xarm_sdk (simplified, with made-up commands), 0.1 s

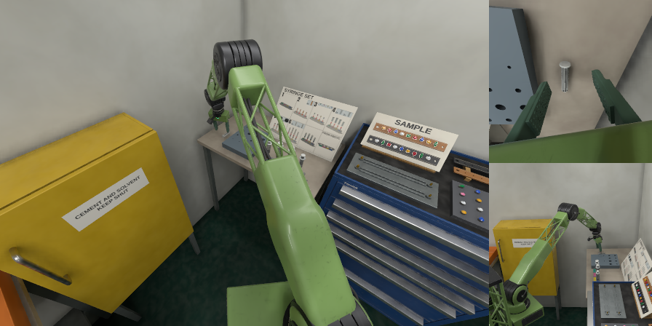R 1040 233 52, 15 -8 -99, 40 92 -2, 65. Base. Head -5 44. Camera 21 188 741, 72 -6 -69, -9 -100 0
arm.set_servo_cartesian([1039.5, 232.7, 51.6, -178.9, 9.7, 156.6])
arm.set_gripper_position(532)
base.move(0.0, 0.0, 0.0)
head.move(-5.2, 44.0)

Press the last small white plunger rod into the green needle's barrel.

arm.set_servo_cartesian([1036.6, 235.4, 52.6, -179.7, 11.5, 143.4])
arm.set_gripper_position(308)
base.move(-0.1, 0.1, 0.0)
